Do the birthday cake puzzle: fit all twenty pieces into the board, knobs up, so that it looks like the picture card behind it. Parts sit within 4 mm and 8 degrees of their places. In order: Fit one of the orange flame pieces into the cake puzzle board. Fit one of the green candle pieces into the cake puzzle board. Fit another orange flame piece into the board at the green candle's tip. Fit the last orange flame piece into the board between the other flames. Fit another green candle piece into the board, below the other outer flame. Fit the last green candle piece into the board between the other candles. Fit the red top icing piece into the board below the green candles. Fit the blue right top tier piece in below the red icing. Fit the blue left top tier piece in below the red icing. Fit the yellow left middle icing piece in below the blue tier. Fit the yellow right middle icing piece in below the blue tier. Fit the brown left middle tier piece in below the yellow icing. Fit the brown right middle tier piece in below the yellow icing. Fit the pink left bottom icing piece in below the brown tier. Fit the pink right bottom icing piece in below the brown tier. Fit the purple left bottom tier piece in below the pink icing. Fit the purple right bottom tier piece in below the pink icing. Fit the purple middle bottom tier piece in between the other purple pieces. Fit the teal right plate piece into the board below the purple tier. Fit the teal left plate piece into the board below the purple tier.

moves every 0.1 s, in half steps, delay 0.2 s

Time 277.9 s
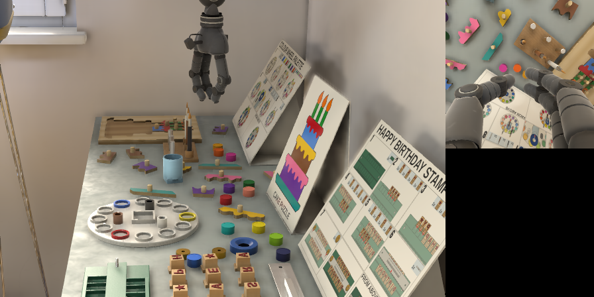C518 R498614730501600501446500584015t500480676i515518678m485518678e500491629

R593508419497586499500e490480449
R593504427499584498500e491496451
R593506427499584498500e491518451
R596510427499586498500e491528458
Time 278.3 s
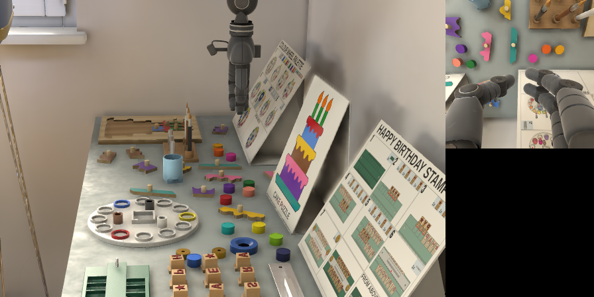C518 R519617710500600500513500599015t500480676i515518678m485518678e498491611

R600510429499586498500e491528468
R599518432499584498500e493530478
R603528434499584498500
R591556445499574498500
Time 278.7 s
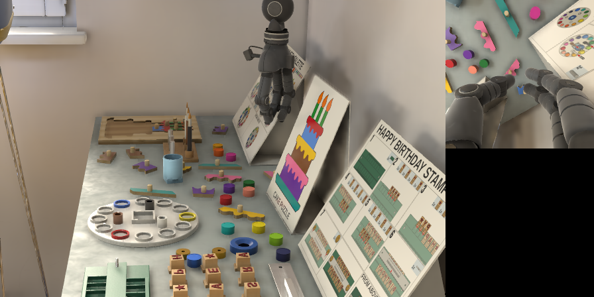C518 R540619695499600500568500573015t500480676i515518678m485518678e496496604

R572580460499556496500
R546590475499538496500
R528580484499524496500e500554522
R514550493501514497500
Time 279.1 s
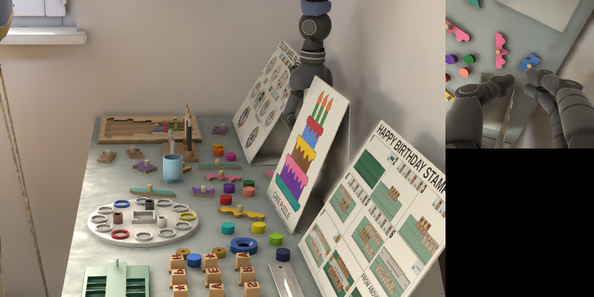C518 R556630685499600500593501537015t500480676i515518678m485518678e496505605

R502522499
hold
hold
hold
